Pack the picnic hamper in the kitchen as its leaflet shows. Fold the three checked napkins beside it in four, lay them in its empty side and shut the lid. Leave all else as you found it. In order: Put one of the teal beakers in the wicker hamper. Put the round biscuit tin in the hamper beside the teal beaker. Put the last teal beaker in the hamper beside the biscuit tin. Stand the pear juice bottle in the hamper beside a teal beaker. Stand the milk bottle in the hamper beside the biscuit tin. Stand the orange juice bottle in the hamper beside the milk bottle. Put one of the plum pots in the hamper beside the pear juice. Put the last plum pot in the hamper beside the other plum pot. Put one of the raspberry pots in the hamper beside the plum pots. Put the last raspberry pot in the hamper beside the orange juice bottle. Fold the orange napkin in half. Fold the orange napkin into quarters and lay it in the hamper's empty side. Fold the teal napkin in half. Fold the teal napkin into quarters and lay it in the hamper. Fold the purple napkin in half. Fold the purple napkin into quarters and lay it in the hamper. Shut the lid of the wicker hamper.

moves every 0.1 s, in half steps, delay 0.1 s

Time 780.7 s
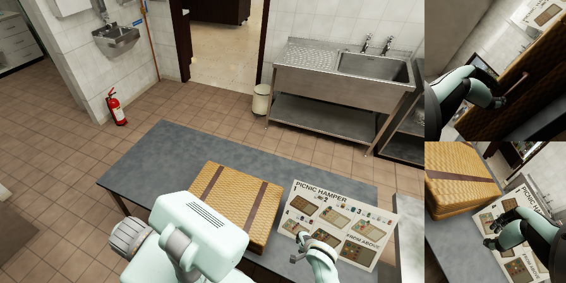C545 R579735336500600500512500599022t513522604i518556605m503557605e585730252 L489760361531572562467569436023t513478604i517443605m503442606e400732349

L482466512503500498500
L489480509
L497492502
hold
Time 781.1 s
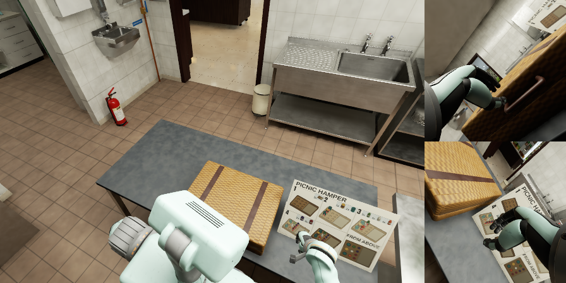C545 R579735336500600500512500599022t513522604i518556605m503557605e585730252 L486754363532571563468570437022t513478604i517443605m503443605e396729351

hold
Rt499497500i500504500m500503500 L495492504502500499500t500504500i500496500m500496500
Rt499491500i500509500m500509500 L489486509t500510500i500491500m500490500
Rt500486500i500514500m500514500 L483482514502500499500t500515500i500486500m500485500
Rt500483500i500517500m500517500 L481478518504500499500t500518500i500483500m500483500
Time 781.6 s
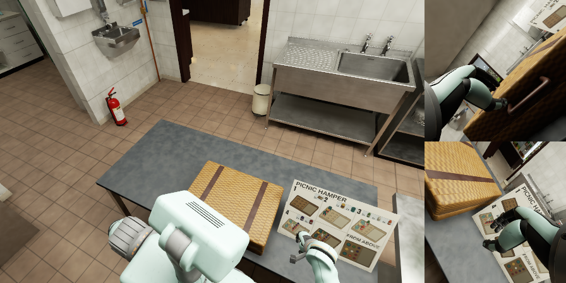C545 R579735336500600500512500599033t512517604i518562605m503562605e585730252 L484752365533570563468571437033t513483604i517438605m503437605e395728351

Rt500481500i500518500m500518500 L481474518506500498500t500519500i500482500m500482500
Rt500482499i500517499m500518500 L481474518t500518499i500482499m500482500
Rt500486499m500514500 L482476519503500498500t500514499i500487499m500487500
Ri500508499 L481476521m500492500e483474521
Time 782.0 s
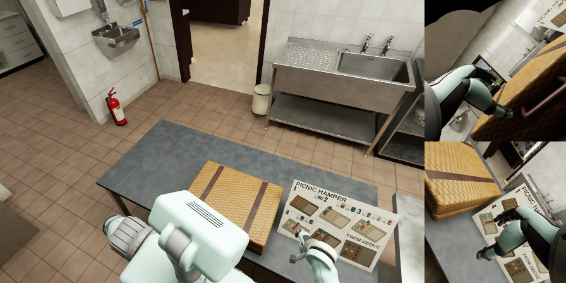C545 R579735336500600500512500599076t513496604i518584605m503584606e585730252 L480747369534568565469573439077t513505604i517415605m503415605e390723354

Rt500496499 L481478521503500500500
L482478522503500500500
L482480525
L483484527500502500500
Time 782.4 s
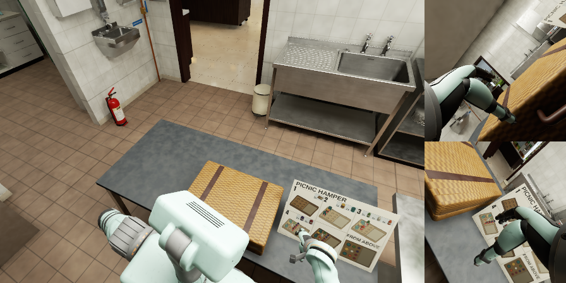C545 R579735336500600500512500599081t513490603i518589604m503589605e585730252 L476743374534567566469574441081t513511603i518411604m503410605e386717358

L483484527
L484484528498502501500
L484488528497502502500
L484488531498502501500
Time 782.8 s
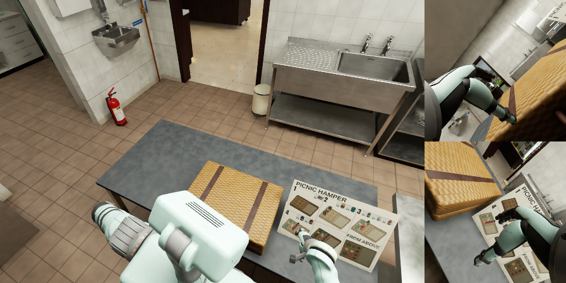C545 R579735336500600500512500599081t513489603i518589604m503589605e585730252 L473740380535568564467573440081t513511603i517411604m503410605e382709361

L484486531498502501500e488454520
L484486528496502501500
L484486528496502501500
L482488529498502501500
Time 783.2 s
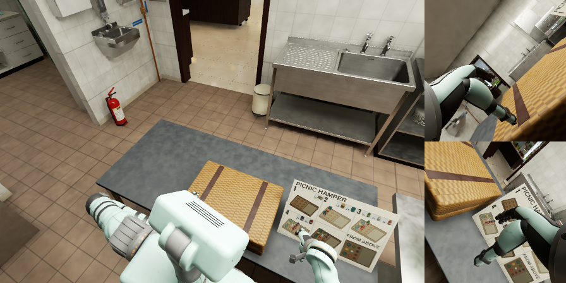C545 R579735336500600500512500599081t513489603i518589604m503589605e585730252 L469738387535570562466571439081t513511603i517411604m503410605e379699365

L484488531498502501500
L484486528497502502500
L484486528497502502500
L485486530498502501500
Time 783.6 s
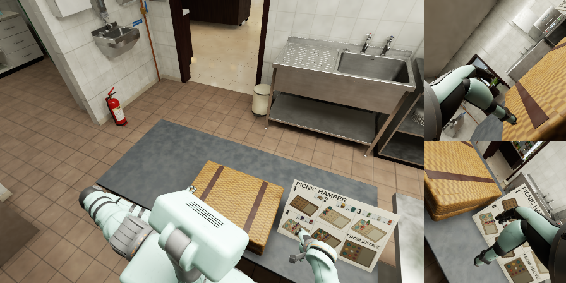C545 R579735336500600500512500599081t513489603i518589604m503589605e585730252 L466736394536572560463569438081t513511603i517411604m503410605e376689367

L484486528498502501500
L484486528497504502500
L484486531
L484488528498502501500
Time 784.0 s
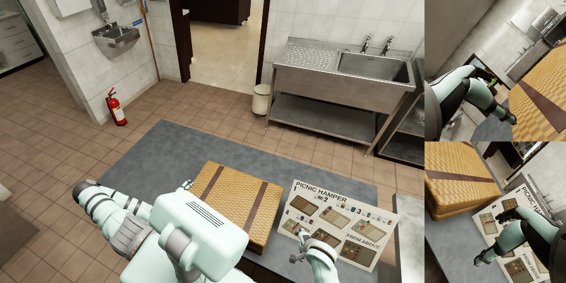C545 R579735336500600500512500599081t513489603i518589604m503589605e585730252 L463734400536573558461568438081t513511603i517411604m503410605e374680367

L486488524498502501500
L488488520498502501500
L493492513
L496494508498500501500
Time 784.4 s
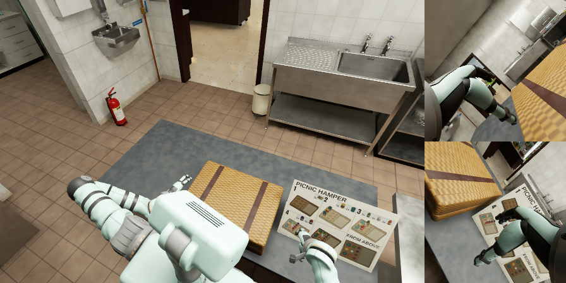C545 R579735337500600500512500599081t513489603i518589604m503589605e585730252 L459732406536575556460567437081t513511603i517411604m503410605e373673367

hold
L499496498
hold
hold
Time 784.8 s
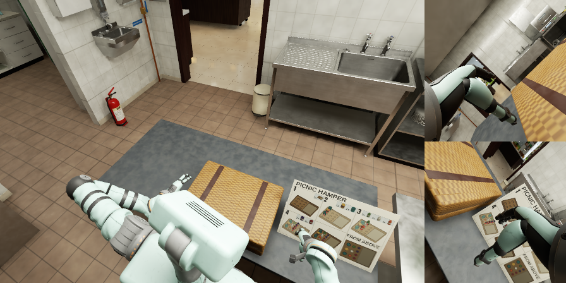C545 R579735337500600500512500599081t513489603i518589604m503589605e585730252 L459731407536575555459566437081t513511603i517411604m503410605e373671366

hold
hold
R500498497
hold
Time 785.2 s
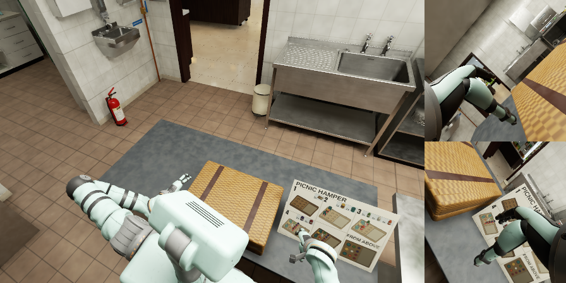C545 R579735336500600500512500599081t513489603i518589604m503589605e585730252 L459731407536575555459566437081t513511603i517411604m503410605e373671366

hold
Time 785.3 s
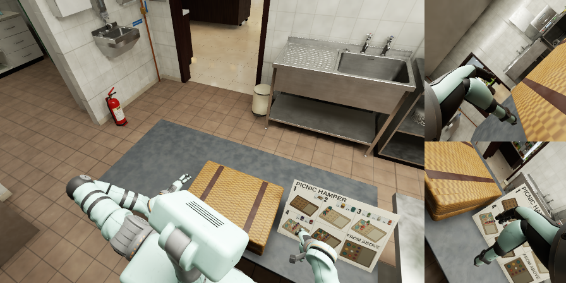C545 R579735336500600500512500599081t513489603i518589604m503589605e585730252 L459731407536575555459566437081t513511603i517411604m503410605e373671366

R502498499
hold
hold
hold
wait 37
done
